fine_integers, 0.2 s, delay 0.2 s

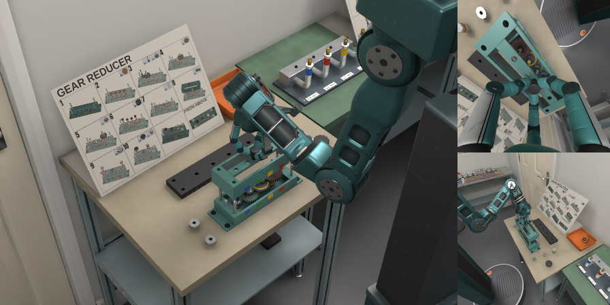R 393 59 173, 0 1 -100, -52 85 1, 15, tips 0 -15 151, 14 8 151, -13 8 151. Base. Camera -499 666 1243, 61 -36 -71, -52 -85 -1
39336,5912,17323,-8538,30189,142,1498,0,-1539,15089,1426,823,15147,-1345,776,15102,0,0,0

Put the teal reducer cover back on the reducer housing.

39261,5651,16601,-8207,30291,-28,1104,0,681,13753,-1567,-872,12857,1384,-811,13024,1,0,-4
